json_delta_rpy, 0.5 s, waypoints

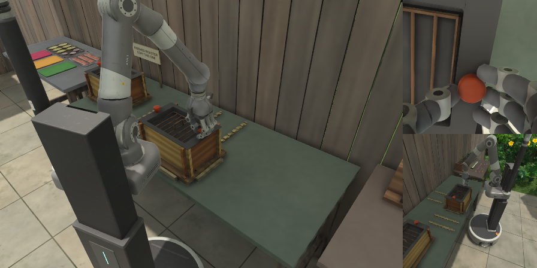R 423 -132 241, 0 0 -100, -24 -97 0, 25, tips 0 -23 176, 30 17 176, 0 25 178, -30 16 176. Base. Camera -545 -602 1016, 72 35 -59, 41 -91 -4

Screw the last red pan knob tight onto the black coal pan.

{"arm": {"position": {"x": 10.6, "y": 5.2, "z": -1.2}, "rotation": {"roll": -0.1, "pitch": -0.1, "yaw": -62.8}, "grip": 0.06, "thumb": {"thumb_x": 0.0, "thumb_y": 10.7, "thumb_z": -3.4}, "index": {"index_x": 0.0, "index_y": -0.2, "index_z": 0.0}, "middle": {"middle_x": 0.0, "middle_y": -13.8, "middle_z": -4.2}, "ring": {"ring_x": 0.0, "ring_y": -0.5, "ring_z": 0.0}}}
